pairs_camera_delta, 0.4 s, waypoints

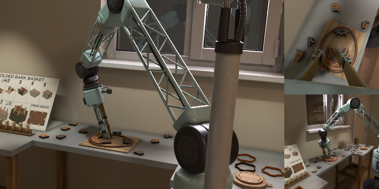R -180 194 1701, 26 95 18, -5 20 -98, 45. Base. Camera 586, 5 -98 -21

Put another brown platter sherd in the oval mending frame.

position x=-11 y=-27 z=+4 rotation rx=+0.0 ry=+0.0 rz=-0.6 grip=+7 | base forward=-1 left=+0 turn_left=+0.0
